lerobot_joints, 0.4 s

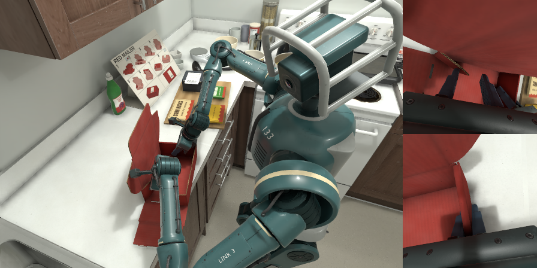R joints 103 30 -124 120 49 -61 100, 464 -99 26, 53 6 -85, 11 -99 -1, 9. L joints 59 42 -64 119 53 -73 82, 476 80 78, 47 -36 -81, 9 -89 45, 42. Torso joints 443. Base. Camera 170 554 788, 19 -70 -69, -97 -23 -3
{"right_j1.pos": 102.9, "right_j2.pos": 30.4, "right_j3.pos": -124.1, "right_j4.pos": 119.9, "right_j5.pos": 49.0, "right_j6.pos": -60.6, "right_j7.pos": 99.7, "right_grip.pos": 8, "left_j1.pos": 58.6, "left_j2.pos": 42.1, "left_j3.pos": -64.1, "left_j4.pos": 119.4, "left_j5.pos": 52.5, "left_j6.pos": -73.1, "left_j7.pos": 81.8, "left_grip.pos": 38, "t1.pos": 443.3, "forward.pos": 0.0, "left.pos": 0.0, "turn_left.pos": 0.0}

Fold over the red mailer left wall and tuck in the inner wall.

{"right_j1.pos": 102.0, "right_j2.pos": 30.5, "right_j3.pos": -124.5, "right_j4.pos": 119.8, "right_j5.pos": 47.2, "right_j6.pos": -60.4, "right_j7.pos": 100.6, "right_grip.pos": 0, "left_j1.pos": 54.4, "left_j2.pos": 60.5, "left_j3.pos": -56.0, "left_j4.pos": 127.1, "left_j5.pos": 68.7, "left_j6.pos": -61.9, "left_j7.pos": 74.8, "left_grip.pos": 2, "t1.pos": 442.7, "forward.pos": 0.0, "left.pos": 0.0, "turn_left.pos": 0.0}
